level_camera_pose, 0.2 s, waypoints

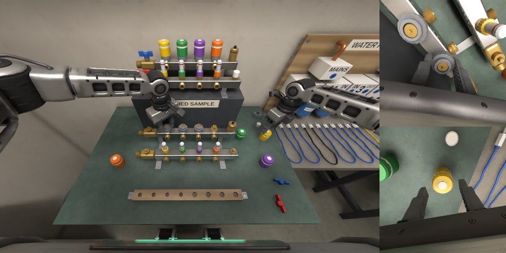R 372 455 371, 0 100 1, 90 -1 43, 56. L -98 417 346, 0 100 0, -76 0 -65, 38. Base. Head 0 50. Camera 1330, 0 77 64, 100 0 0
R593614343500600501590499543056 L476604336500600500424500435038 B500500500 E500500

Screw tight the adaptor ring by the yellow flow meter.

L476604336500600500424500435047 E500499
